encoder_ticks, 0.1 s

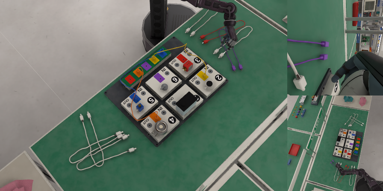R joints -2 42 22 83 -11 -73 10, 324 -640 77, -46 -53 -71, 75 -66 1, 14, tips 13 20 104, 13 58 105, 6 36 62, -9 33 56, -18 33 50. Torso joints 734. Base. Camera 83 -1654 1486, -11 43 -90, 99 13 -5
2023,2527,2295,2995,1919,1222,2166,14,13,20,104,13,58,105,6,36,62,-9,33,56,-18,33,50,734,0,0,2048

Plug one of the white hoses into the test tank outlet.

2037,2519,2247,2935,1895,1272,2197,14,13,20,104,13,58,105,5,36,63,-9,33,55,-17,32,50,734,0,0,2048
